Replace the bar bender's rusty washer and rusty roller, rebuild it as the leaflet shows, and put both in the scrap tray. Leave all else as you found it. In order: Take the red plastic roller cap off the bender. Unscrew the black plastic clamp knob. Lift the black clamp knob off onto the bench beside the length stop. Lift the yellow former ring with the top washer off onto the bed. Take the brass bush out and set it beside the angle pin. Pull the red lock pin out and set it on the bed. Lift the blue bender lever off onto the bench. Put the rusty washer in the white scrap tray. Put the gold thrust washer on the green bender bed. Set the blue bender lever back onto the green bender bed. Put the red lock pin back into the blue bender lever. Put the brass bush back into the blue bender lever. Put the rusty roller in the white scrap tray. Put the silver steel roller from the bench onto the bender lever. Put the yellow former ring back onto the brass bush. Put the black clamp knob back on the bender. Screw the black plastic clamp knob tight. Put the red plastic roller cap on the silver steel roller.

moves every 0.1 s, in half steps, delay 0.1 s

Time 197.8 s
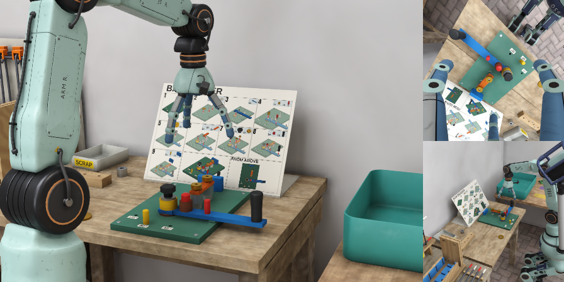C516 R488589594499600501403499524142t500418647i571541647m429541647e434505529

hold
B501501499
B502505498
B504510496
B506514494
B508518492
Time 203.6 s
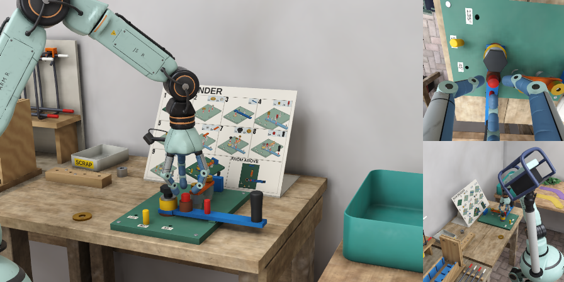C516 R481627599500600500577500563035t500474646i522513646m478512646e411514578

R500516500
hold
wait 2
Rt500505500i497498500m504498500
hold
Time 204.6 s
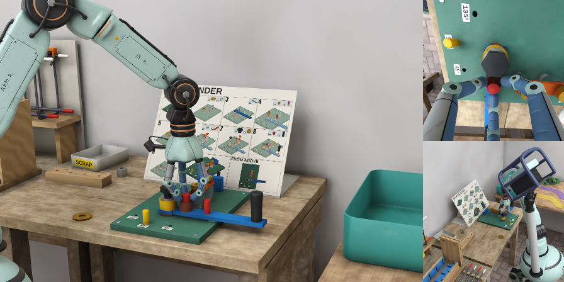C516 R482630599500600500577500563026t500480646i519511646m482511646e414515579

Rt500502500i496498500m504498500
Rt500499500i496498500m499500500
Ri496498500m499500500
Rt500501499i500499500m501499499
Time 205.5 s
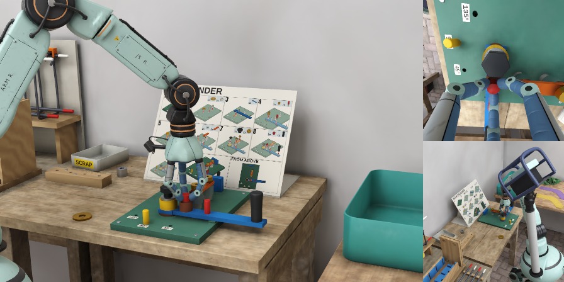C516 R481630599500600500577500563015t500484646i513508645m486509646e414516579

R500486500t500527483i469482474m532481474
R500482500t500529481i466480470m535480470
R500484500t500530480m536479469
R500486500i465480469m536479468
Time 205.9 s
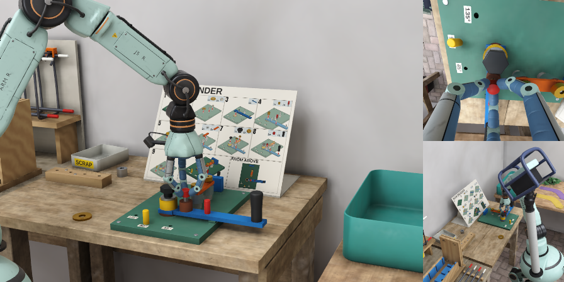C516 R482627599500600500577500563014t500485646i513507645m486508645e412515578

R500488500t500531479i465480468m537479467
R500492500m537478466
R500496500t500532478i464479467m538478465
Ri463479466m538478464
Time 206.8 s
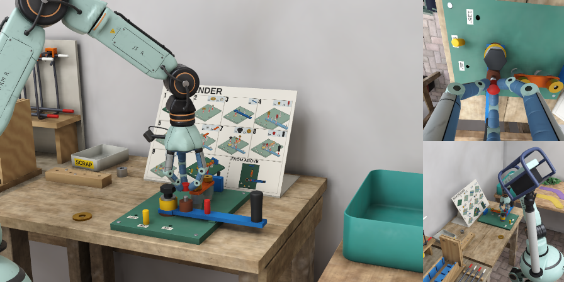C516 R482623599500600500577500563014t500485645i513508645m486508645e411514578

R496462502500504500500t500519490i478487486m524486484
R474470514500526500500t500518491i479488487m523487485
R450482528500552500500t500516491i481489488m522487486
R434504540500576500500t500516492i481490489m521488487
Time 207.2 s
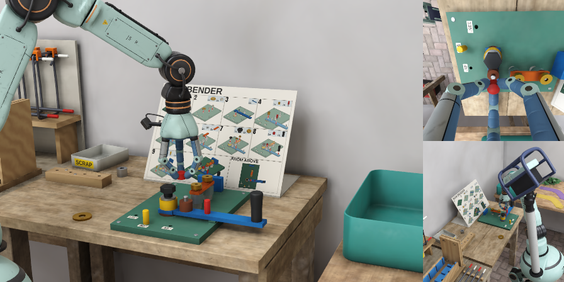C516 R478616601500600500585500552015t500484646i513508645m486508646e406511577

R430524544500592500500i482490489m520488488
R428536542500600500500t500515492i482490490m519489488
R430540540502598500500i483490490
R440552536502582500500
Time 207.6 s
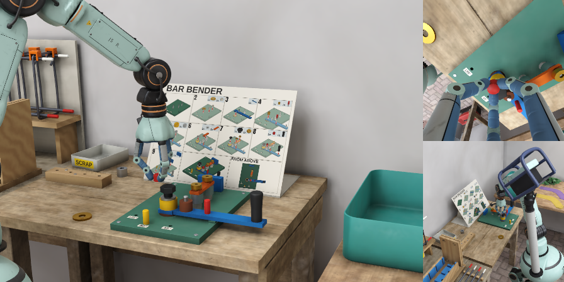C516 R462621611500600499599499486015t500484646i513508646m486508646e399509578

R452564528502564500500
R474568516502534500500
R492564506
R500548500
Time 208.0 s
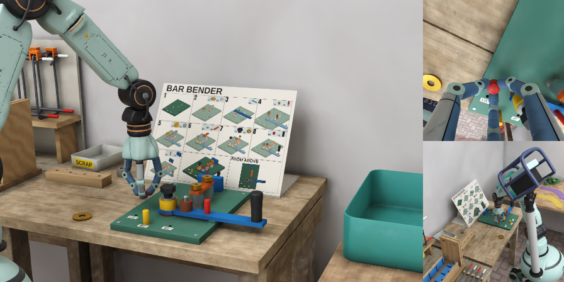C516 R454635616500600500587499450015t500484646i513508646m486508646e400511582

R500530500
R500512500t500514493i483491490m519490489
hold
hold
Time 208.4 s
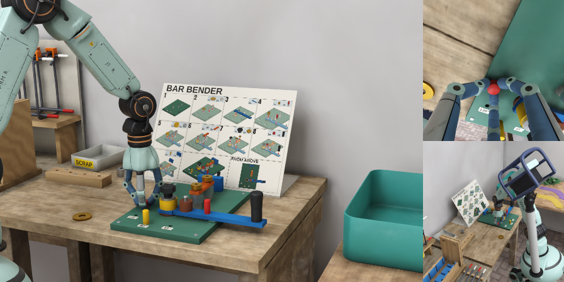C516 R454640616501600500587500450015t500485646i513508646m486509646e403513584

Rt500510495i487493493m514492492
Rt500504499i495497498m505497498
Rt500499500i501500500m499500500
Rt500497500i503501500m498501500
Rt500495500i504502500m496502500
Rt500485500i513507500m488507500
Rt500483500i514508500m486508500
Rt500485500i515508500m485508500
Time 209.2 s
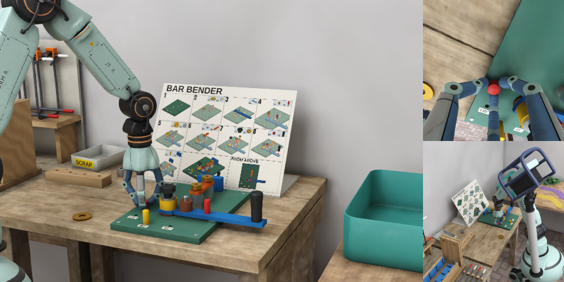C516 R454640616501600500587500450025t500479646i518511646m483511646e404513584

Rt500496501i511506501m488506501
Rt500502501i508504501
hold
Ri503501501
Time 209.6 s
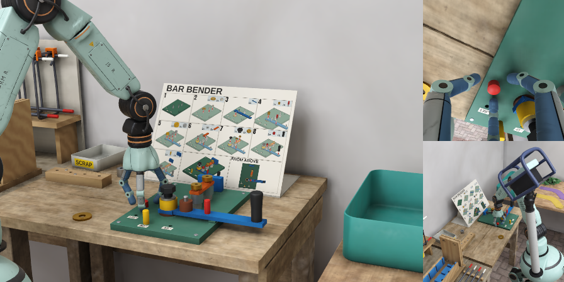C516 R454640616501600500587500450053t500467647i531518646m469518645e404513584

Ri501500502m498500502
Ri499500502m499500502
Ri498499501m501499502
Ri498499501
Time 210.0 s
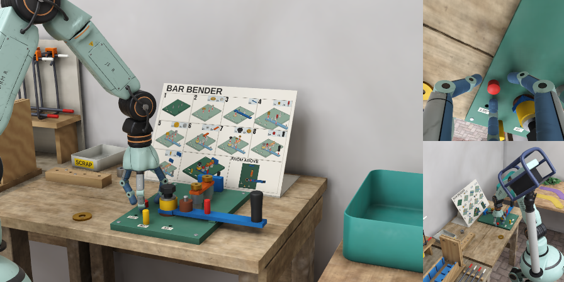C516 R454640616501600500587499450053t500469647i531518647m469518647e403513584

Ri497499500m502499501
R500504498500500502500i496499500m503499501
Ri496498500m504498500
R500500500i496498500m504498500
R500492500m504498500
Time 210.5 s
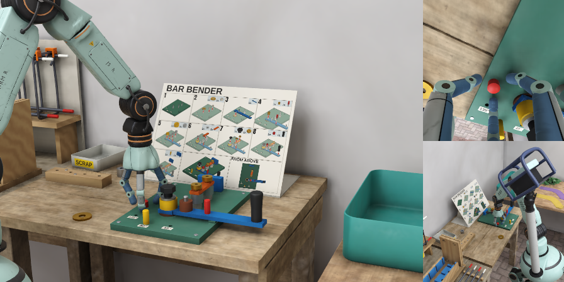C516 R454640616500600500587500450049t500469647i528516647m470517647e403513584

R500478500i497499499m503499499
R502464498500504500500i500500499m501500499
R512448492500526500500
R524436484500550500500m499500500
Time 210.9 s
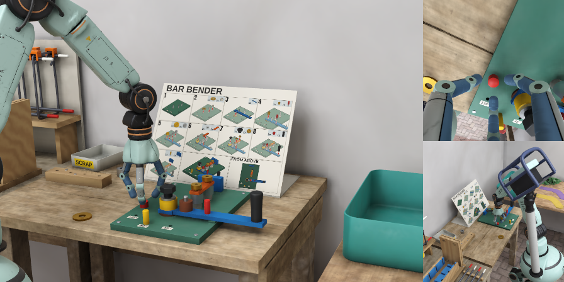C516 R454634615500600500585500447044t500469647i526515646m474515647e401511582

R534430476500572500500
R542428470500586500500
R548428466500592500500
R548438466500588500500
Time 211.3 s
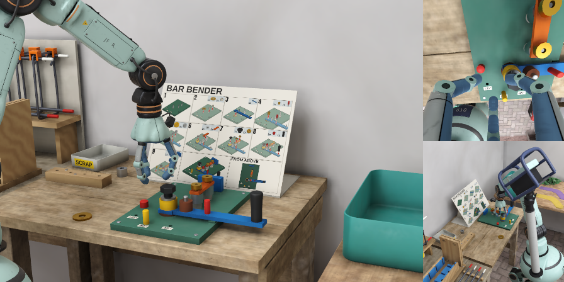C516 R462619610500600501543501410045t500469647i527516646m473515647e397508577

R540478472498560500500
R530522480498530500500
R518550490
R506560498500502498500
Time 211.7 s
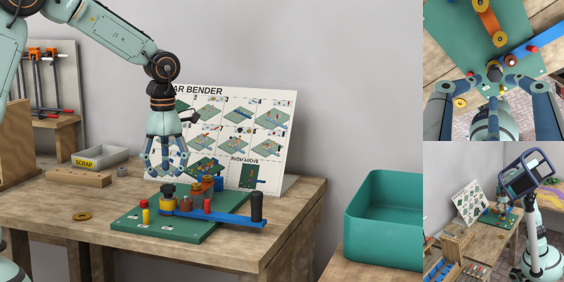C516 R470617604499600500505500400045t500469647i527516646m473515647e400509576

R500548502
R498530500
R498514500
R500504500500500500500
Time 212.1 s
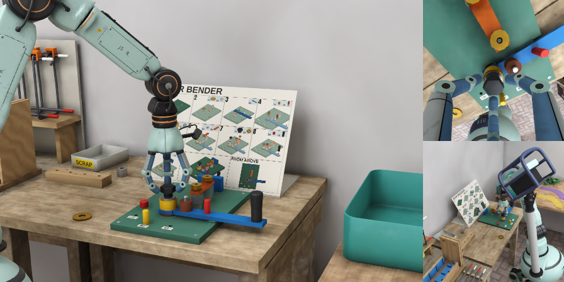C516 R471626604500600500505500400045t500469647i527516646m473515647e405511578

R500500500
hold
Rt500505500i496498500m505498500
hold
Rt500505500m505497500
Rt500505500i496498500m505497500
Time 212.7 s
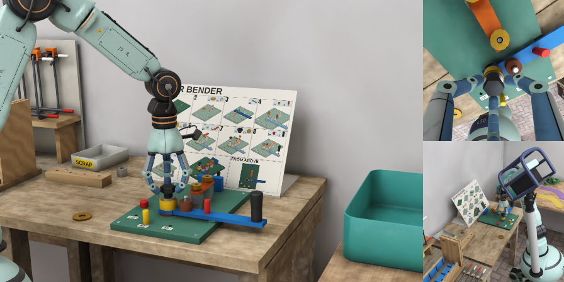C516 R470626604500600500505500400039t500472647i524514646m476514647e405511578

Rt500505500i496498500m504497500
Rt500505500i496498500m505497500
Rt500503500i496498500m505497500
Rt500501499i500499500m501499499
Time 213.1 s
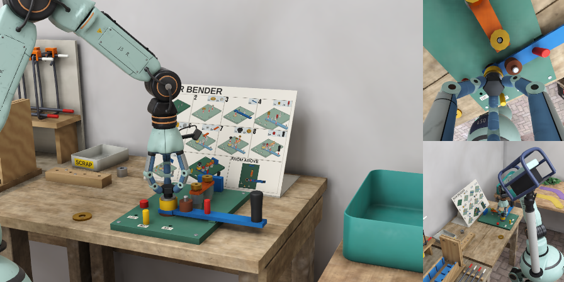C516 R470626604500600500505500400029t500477647i520512647m481511647e405511578

Rt500513494i485491492m516491491
Rt500526486i471483480m530483478
R500500500500494500500t500533479i462478469m538478467
R500498500500468500500t500532480i464479471m537478469
R500498500500440500500t500529482i466480474m535480472
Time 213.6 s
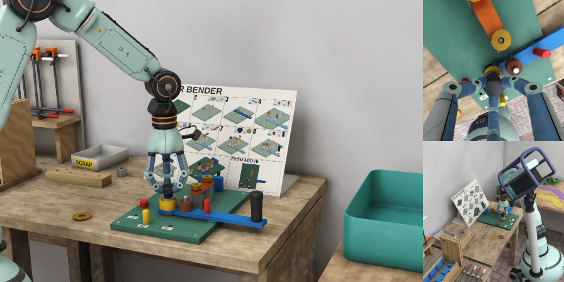C516 R470626604500600500510500401025t500480646i518511645m483510646e405511578

R500498500500416500500t500523488i473483482m529483480
R500498500500404500500t500522488i474483483m528484481
R500498500498400500500t500524487i473482481m530483479
R500498500498400502500t500527485i469480477m533481475
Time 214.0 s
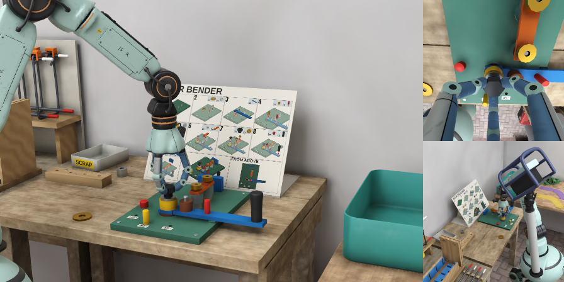C516 R470626604500600500568500427025t500480646i518512645m482510646e405511578

R500498500500400502500t500530482i466479473m536479471
R500498500500400500500t500531481i465478471m537478469
R500498500500398500500
R500498500500400502500
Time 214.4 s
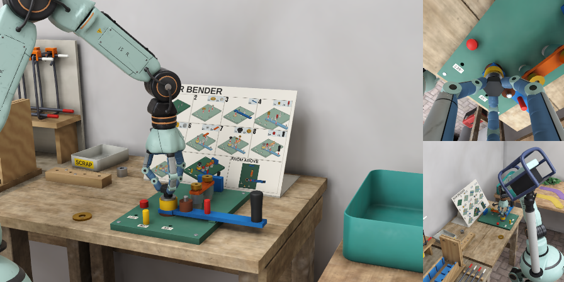C516 R470626604501600500600499494025t500480646i518512645m482510646e405511578

R500498500500402502500
R500498502500400500500
R500498502500400500500
R500498502498398500500
